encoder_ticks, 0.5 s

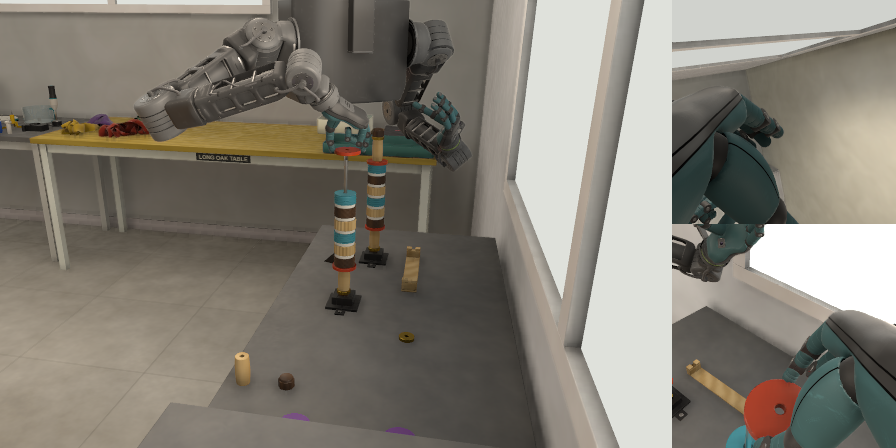R joints 37 57 -39 129 101 -78 -8, 324 -119 416, -38 9 -92, 26 97 -1, 36, tips 16 12 124, 15 81 125, 6 44 66, -10 41 59. L joints -53 5 6 134 148 -71 -20, 204 150 492, -18 -76 63, -96 -2 -29, 96, tips 15 12 123, 21 -106 124, 4 -106 125, -13 -107 122. Torso joints 496. Base. Camera 1513 -599 695, -88 33 -34, 35 94 1
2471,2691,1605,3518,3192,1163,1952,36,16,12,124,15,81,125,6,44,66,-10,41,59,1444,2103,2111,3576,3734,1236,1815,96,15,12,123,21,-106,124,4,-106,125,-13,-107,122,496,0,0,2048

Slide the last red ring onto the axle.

2459,2702,1606,3545,3187,1176,1966,21,15,18,124,15,77,125,6,44,66,-10,41,59,1444,2103,2111,3575,3735,1235,1815,96,15,12,123,21,-106,124,4,-106,125,-13,-107,122,496,0,0,2048
